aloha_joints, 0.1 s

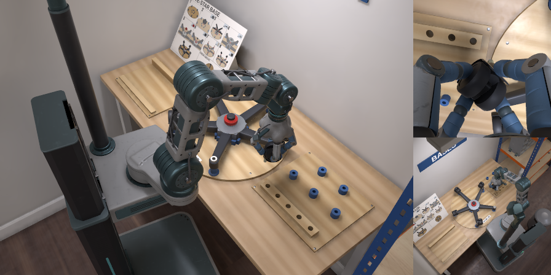R joints 72 -76 8 114 1 57 -61, 451 -132 162, 1 0 -100, 41 91 0, 42, tips 0 -30 157, 34 0 157, 0 31 157, -27 0 156. Torso joints 586. Base. Camera -83 -820 1130, 27 63 -73, 91 -41 -1
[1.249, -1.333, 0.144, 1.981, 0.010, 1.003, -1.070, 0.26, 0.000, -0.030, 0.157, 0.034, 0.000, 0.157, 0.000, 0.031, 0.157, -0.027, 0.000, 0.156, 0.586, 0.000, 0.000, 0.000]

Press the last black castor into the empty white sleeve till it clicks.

[1.260, -1.488, -0.025, 2.180, 0.006, 0.981, -0.834, 0.17, 0.000, -0.007, 0.146, 0.000, 0.000, 0.140, 0.000, -0.002, 0.139, 0.001, 0.000, 0.141, 0.586, 0.000, 0.000, 0.000]
